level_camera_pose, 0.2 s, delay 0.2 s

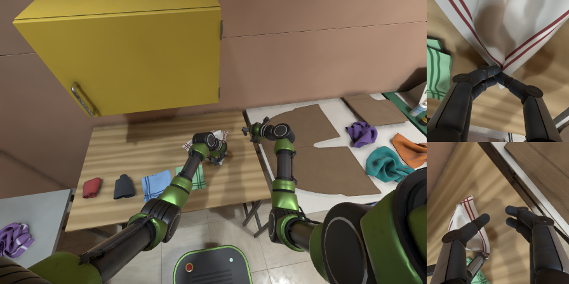R 188 762 576, -16 89 43, 85 34 -39, 27, tips 0 -23 145, 12 21 146, -12 21 147. L 24 845 478, 0 100 0, 90 0 43, 0, tips 0 4 142, 12 -5 144, -12 -7 144. Base. Head -9 54. Camera 1653, 0 82 58, 100 0 0
R547690394484589543585534461027t500500500i500500500m500500500 L506711369500600500590500543000t500500500i500500500m500500500 B500500500 E500500

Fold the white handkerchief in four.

R549690394484589543586533462026 L513705366500600502590499543000t500495498i500504499m500506498
